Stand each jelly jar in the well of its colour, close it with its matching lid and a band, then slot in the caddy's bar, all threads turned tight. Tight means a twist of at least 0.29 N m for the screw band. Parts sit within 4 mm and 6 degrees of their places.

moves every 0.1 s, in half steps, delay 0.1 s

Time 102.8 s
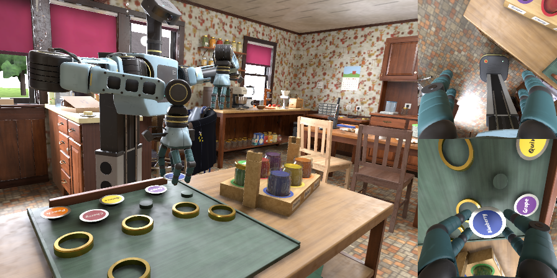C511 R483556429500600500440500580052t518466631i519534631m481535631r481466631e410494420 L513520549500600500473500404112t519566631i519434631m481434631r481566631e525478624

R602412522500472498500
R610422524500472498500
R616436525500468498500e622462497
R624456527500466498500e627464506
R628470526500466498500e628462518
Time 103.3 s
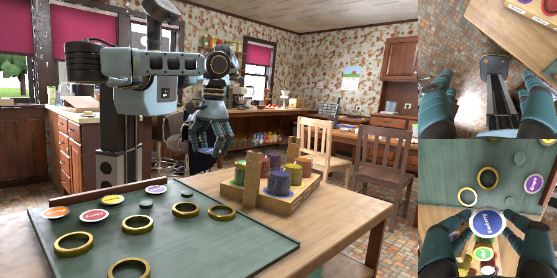C511 R507539433500600500424500565052t518466631i519534631m481535631r481466631e435487417 L513520549500600500473500404112t519566631i519434631m481434631r481566631e525478624

R630484526500464498500e631470530
R630490526500464498500e627480540
R632498526498464498500
R630504526498466498500
R620512523498468496500
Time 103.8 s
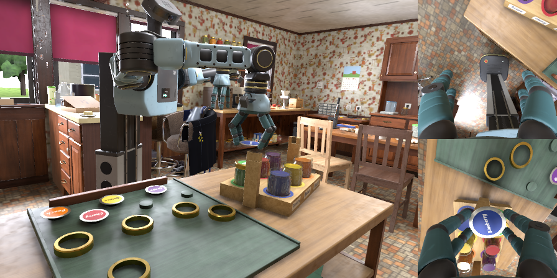C511 R535536438499600500410499543052t518466631i519534631m481535631r481466631e463483426 L513520549500600500473500404112t519566631i519434631m481434631r481566631e524478624

R602520520500472496500
R569540513500480496500
R538558505498488496500
R514570499
R502568496
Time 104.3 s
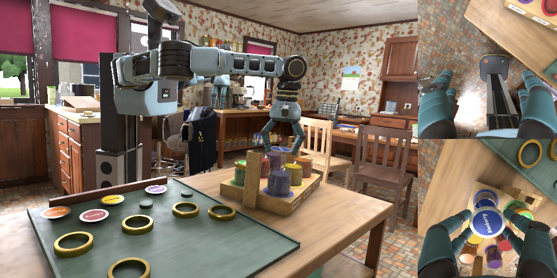C511 R553543442500600500404500527052t518466631i519534631m481535631r481466631e477487435 L513520550500600500473500404112t519566631i519434631m481434631r481566631e524478624

R498546498
hold
hold
R496500502500500500500
hold
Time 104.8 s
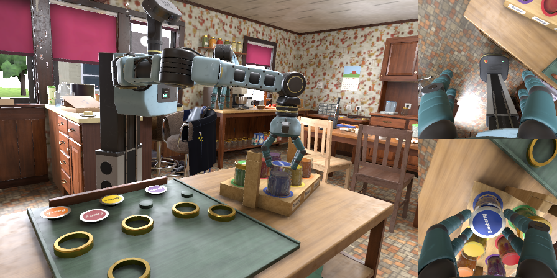C511 R554551442500600500404501527052t518466631i519534631m481535631r481466631e477489435 L513520550500600500473500404112t519566631i519434631m481434631r481566631e524478624

R496500500
R498508500
R498516500
R498522500
R496520500
R496516502
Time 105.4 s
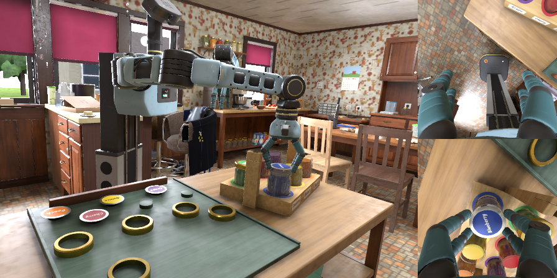C511 R554554441500600500404500527052t518466631i519534631m481535631r481466631e477491435 L513520550500600500473500404112t519566631i519434631m481434631r481566631e524478624

R498512502
hold
hold
hold
hold
